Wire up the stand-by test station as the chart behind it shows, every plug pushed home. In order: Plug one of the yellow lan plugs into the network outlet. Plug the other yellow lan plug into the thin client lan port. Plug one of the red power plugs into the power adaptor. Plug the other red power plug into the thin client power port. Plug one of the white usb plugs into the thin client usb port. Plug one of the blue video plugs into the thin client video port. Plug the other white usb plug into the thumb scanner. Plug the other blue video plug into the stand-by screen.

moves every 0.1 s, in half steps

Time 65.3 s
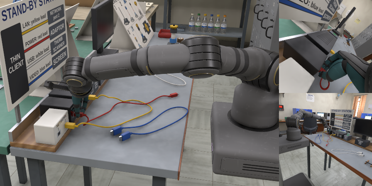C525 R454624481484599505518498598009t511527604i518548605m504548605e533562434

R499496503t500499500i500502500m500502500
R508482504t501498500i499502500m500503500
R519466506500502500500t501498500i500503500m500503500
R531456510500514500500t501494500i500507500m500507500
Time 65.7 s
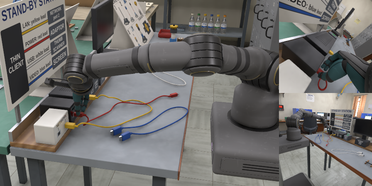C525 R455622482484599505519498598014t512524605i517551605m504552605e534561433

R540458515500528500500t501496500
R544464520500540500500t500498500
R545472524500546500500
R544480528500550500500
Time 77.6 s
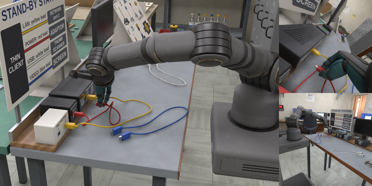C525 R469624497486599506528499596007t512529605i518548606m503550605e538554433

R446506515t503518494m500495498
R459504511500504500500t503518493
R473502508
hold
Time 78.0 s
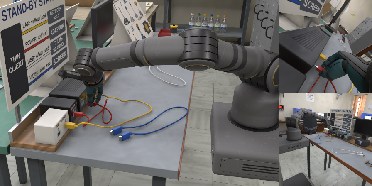C525 R462624499486599506530498595007t512529604i518548606m503550605e532559437

Rt502512496i499491496m500497498
hold
hold
hold
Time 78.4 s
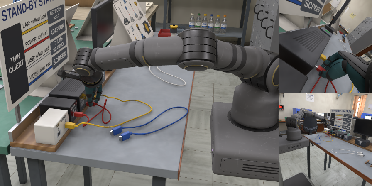C525 R462625499486599506530499595007t512529604i518548606m503550604e532559438

R498500501498502501500
hold
R494500502
R492500503499502498500
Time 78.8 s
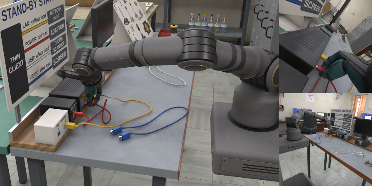C525 R461625499486599505531499595007t512529604i518548606m503550604e532559438

R491500503
R491500503
hold
hold
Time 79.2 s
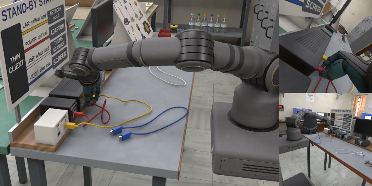C525 R460625499487599506532499595007t512529604i518548605m503550604e530560440

Rt503513496i499490497m500496499
Rt503515495i499489496
Rt504517494i499488495m500495498
Ri498487495
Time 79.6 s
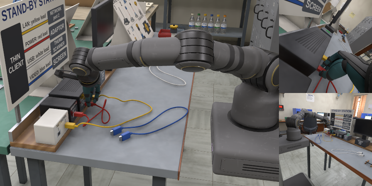C525 R460625499487599505532499595007t512529604i519548606m503550605e530560440

Rt504520492i498486494m500493497
R496500501t505524490i498483493
R494500502t505525489i499482492m501493497
R492500501
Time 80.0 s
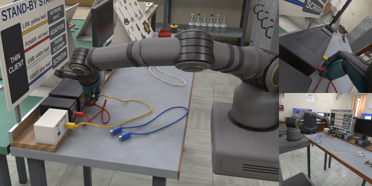C525 R460625499487599505532499595006t511530604i517548606m503550604e530560440

R490500502
R487500500
R487502500
R485502501
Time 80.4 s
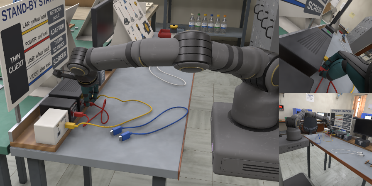C525 R459625499487599506532499595006t511530604i516548606m503550604e530561441

R484502502
R482500502
R482500502i501481491m500493497
R482502502
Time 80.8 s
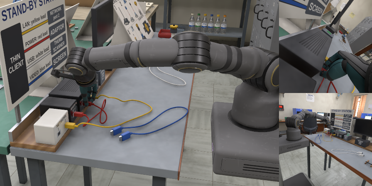C525 R458624499487599506532499595006t510530604i515548606m503550604e529562442

hold
hold
hold
hold
R498500501
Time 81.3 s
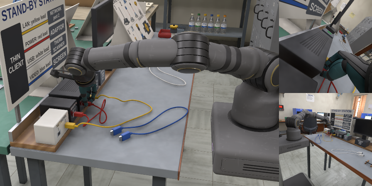C525 R457625499487599506532499595006t509530604i515548606m503550605e528562442

R505500502t509524490i501480491
R507500502
R507500502
Ri498482492
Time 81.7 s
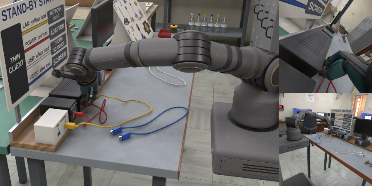C525 R458625499487599505532499595006t512530604i519548606m503550604e529561441

hold
Ri497484493
Ri494486494
hold
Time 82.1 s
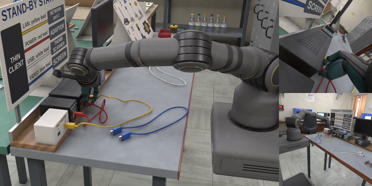C525 R459625499487599505532499595006t514530605i520548606m503550605e529561441

hold
Rt504521491i499484493m501494497
Rt504517494i501486495m501495498
R499500503t501506498i500495498m500498499
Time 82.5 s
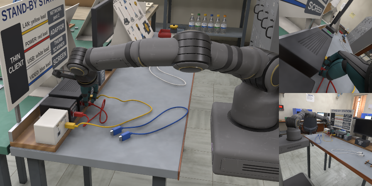C525 R459625499487599505532499595007t513529605i520548606m503550605e529561441

R494498502t500499500i497501500m499500500
Rt500499500i497502500m499501500
R499494503t501499500i499502500m500502500
R510480503t501498500i499502500m500502500
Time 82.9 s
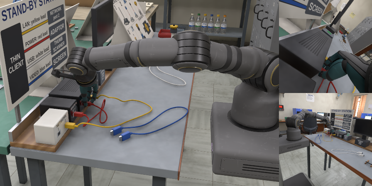C525 R458624499487599505532499595012t512527605i517551606m502552605e529561441

R522464503501502502500t501494500i499507500m500505500
R544450510504512505500t500493499i500507499m501506500
R564446517510522509500t500495499i501505499m501503500
R582450532515534512500t500498500
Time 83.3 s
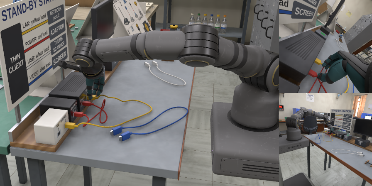C525 R465617501484598509538498593023t513521604i517557605m503557605e533557438

R592458541518540515500
R594462553518540515500
R591464558517538513500e527494469
R581468558514530510500
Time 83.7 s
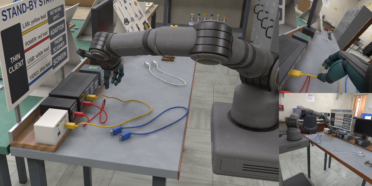C525 R479611509480595522556493582023t513521605i517557605m503557605e538553433

R565474549511522507500
R542484534
hold
R508496510
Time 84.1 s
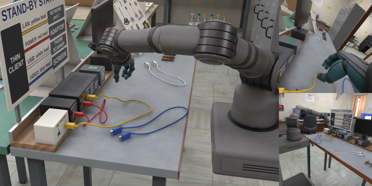C525 R485609514479594527562492578023t513521605i517557605m503557605e540552431

hold
hold
hold
B500499500
B499494500
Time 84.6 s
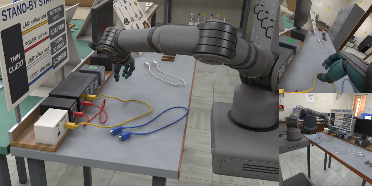C525 R485608515479594527562491578023t513521605i517557605m503557605e540553431

R501500502 B497483500
B495470500
B494458500
B492449501
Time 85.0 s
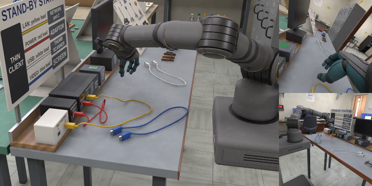C525 R490608528479594527562491578023t513521605i517557605m503557605e544552442

B491442501
B490436501
B490433500
B490433500
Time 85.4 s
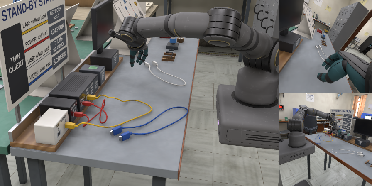C525 R499608553479594527562491578023t513521605i517557605m503557605e552552466

B490437500
B491442501
B492450501
B493459500
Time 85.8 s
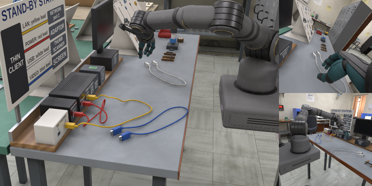C525 R506608575479594527562492578023t513521605i517557605m503557605e560553490

B495470500
B497483500
hold
hold
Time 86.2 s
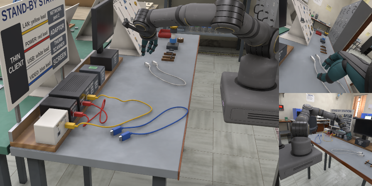C525 R508608581479594527562492578023t513521605i517557605m503557605e563552498

hold
hold
hold
hold
R510506533501508502500
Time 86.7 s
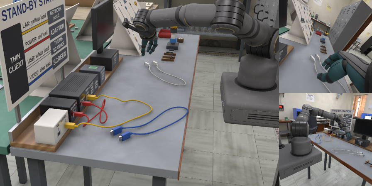C525 R508608581479594527562491578023t513521605i517557605m503557605e563553497

R521514563503516503500
R528524583506522504500
R529530585509524507500
R527534580512528510500
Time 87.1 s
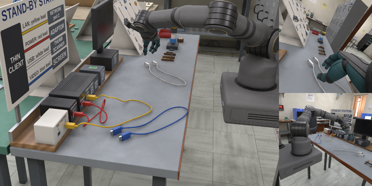C525 R511611591480593531569491572023t513521605i517557605m503557605e559555502

R525538576516532514500
R521542569518534515500
R515548560518534515500
R507552549515528512500
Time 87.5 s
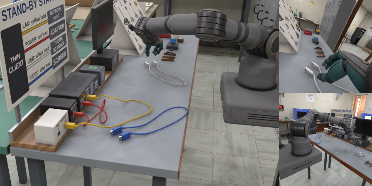C525 R515617602480588542581491558023t513521605i517557605m503557605e553562506

R500550536512520509500
R497536522
hold
R499508504
